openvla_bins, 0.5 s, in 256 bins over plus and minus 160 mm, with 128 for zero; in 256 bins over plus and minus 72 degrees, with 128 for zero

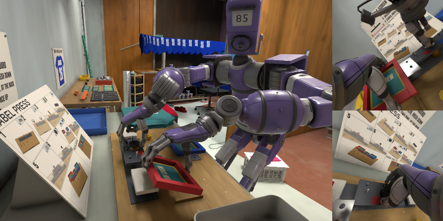R -113 111 650, -3 96 28, -99 -6 11, 45, tips 15 17 124, 24 76 125, 6 76 126, -10 40 66. L 0 148 505, -36 93 6, 88 32 35, 96, tips 16 20 119, 21 -110 122, 4 -109 125, -12 -109 120. Base. Camera 390, 3 -96 -29

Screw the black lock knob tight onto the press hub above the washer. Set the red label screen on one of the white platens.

128 128 128 131 55 106 119 128 128 128 128 128 128 128 128 128 128 128 128 128 128 128 128 128 128 255 128 128 128 128 128 128 128 128 128 128 128 128 128 128 128
